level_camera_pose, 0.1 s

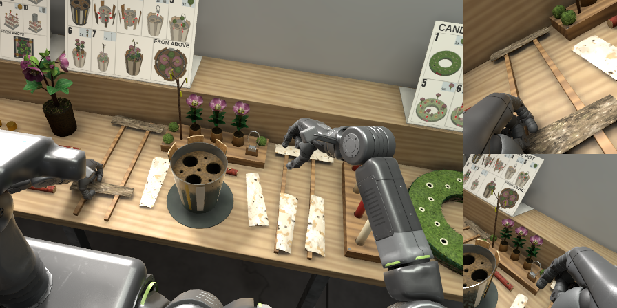R 167 620 592, -37 92 12, -11 -17 98, 26, tips 15 18 124, 15 75 126, 6 44 74, -10 40 66, -22 39 60. L -346 929 711, 20 98 -3, -16 0 -99, 21, tips 17 -21 107, 17 -72 109, 6 -43 74, -10 -40 66, -21 -39 59. Base. Camera 1796, 4 73 68, 100 -6 0
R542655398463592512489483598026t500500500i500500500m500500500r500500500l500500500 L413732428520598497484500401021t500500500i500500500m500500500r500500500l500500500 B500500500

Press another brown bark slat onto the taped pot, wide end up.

L413732428520598497484500401019t500499499i501502498m500500499r500500499l500500499
